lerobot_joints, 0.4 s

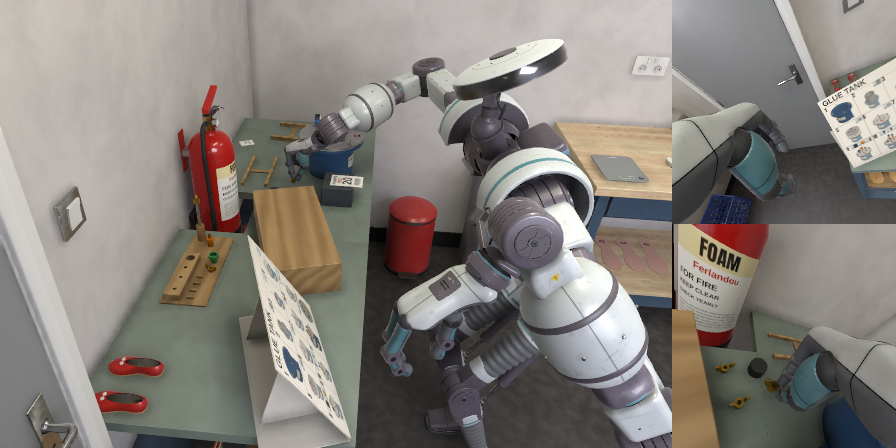R joints 78 89 -63 126 37 -73 90, 603 -526 85, 9 -5 -99, 76 -65 10, 0, tips 21 48 153, 25 67 155, 9 56 79. L joints 6 68 73 127 79 -108 26, 417 593 383, 0 0 -100, -97 -26 0, 40, tips 21 -27 153, 30 -88 155, 6 -88 154. Torso joints 399. Base. Camera 605 1150 1006, -7 -83 -56, -100 7 3
{"right_j1.pos": 78.2, "right_j2.pos": 89.5, "right_j3.pos": -62.7, "right_j4.pos": 126.1, "right_j5.pos": 37.1, "right_j6.pos": -72.5, "right_j7.pos": 89.8, "right_grip.pos": 0, "right_thumb_x.pos": 21.4, "right_thumb_y.pos": 48.3, "right_thumb_z.pos": 152.6, "right_index_x.pos": 25.0, "right_index_y.pos": 67.0, "right_index_z.pos": 155.0, "right_middle_x.pos": 8.8, "right_middle_y.pos": 56.1, "right_middle_z.pos": 78.6, "left_j1.pos": 6.3, "left_j2.pos": 68.2, "left_j3.pos": 73.3, "left_j4.pos": 126.7, "left_j5.pos": 79.1, "left_j6.pos": -107.8, "left_j7.pos": 25.6, "left_grip.pos": 34, "left_thumb_x.pos": 21.1, "left_thumb_y.pos": -27.5, "left_thumb_z.pos": 153.2, "left_index_x.pos": 29.7, "left_index_y.pos": -88.3, "left_index_z.pos": 154.5, "left_middle_x.pos": 6.0, "left_middle_y.pos": -88.1, "left_middle_z.pos": 154.3, "t1.pos": 399.4, "forward.pos": 0.0, "left.pos": 0.0, "turn_left.pos": 0.0}

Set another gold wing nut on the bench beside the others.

{"right_j1.pos": 74.1, "right_j2.pos": 87.9, "right_j3.pos": -65.1, "right_j4.pos": 123.6, "right_j5.pos": 31.5, "right_j6.pos": -71.7, "right_j7.pos": 96.1, "right_grip.pos": 0, "right_thumb_x.pos": 23.5, "right_thumb_y.pos": 58.3, "right_thumb_z.pos": 149.5, "right_index_x.pos": 26.7, "right_index_y.pos": 56.2, "right_index_z.pos": 151.0, "right_middle_x.pos": 8.8, "right_middle_y.pos": 56.1, "right_middle_z.pos": 78.5, "left_j1.pos": 6.3, "left_j2.pos": 68.2, "left_j3.pos": 73.3, "left_j4.pos": 126.7, "left_j5.pos": 79.1, "left_j6.pos": -107.9, "left_j7.pos": 25.5, "left_grip.pos": 34, "left_thumb_x.pos": 21.0, "left_thumb_y.pos": -27.0, "left_thumb_z.pos": 153.2, "left_index_x.pos": 29.7, "left_index_y.pos": -88.4, "left_index_z.pos": 154.6, "left_middle_x.pos": 6.0, "left_middle_y.pos": -88.2, "left_middle_z.pos": 154.3, "t1.pos": 399.4, "forward.pos": -0.1, "left.pos": -0.1, "turn_left.pos": 0.0}
